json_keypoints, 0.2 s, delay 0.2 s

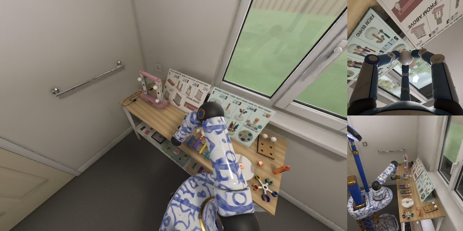R 578 240 152, 98 -19 -7, 13 32 94, 29, tips 0 -22 146, 21 11 146, -18 11 146. Base. Head 22 50. Camera 12 180 802, 60 24 -77, 38 -93 0
{"arm": {"points": [460.5, 263.2, 160.6, 574.8, 232.4, 129.4, 581.1, 247.8, 175.0], "thumb": [0.0, -21.8, 145.8], "index": [21.3, 11.4, 145.9], "middle": [-17.8, 11.0, 145.6]}, "base": [0.0, 0.0, 0.000], "head": [0.385, 0.871]}

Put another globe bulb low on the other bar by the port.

{"arm": {"points": [462.8, 288.7, 141.8, 579.8, 261.7, 125.9, 581.3, 270.1, 158.9], "thumb": [0.0, -12.6, 142.2], "index": [7.4, 4.3, 138.9], "middle": [-7.7, 5.1, 140.6]}, "base": [-0.1, -0.2, 0.000]}
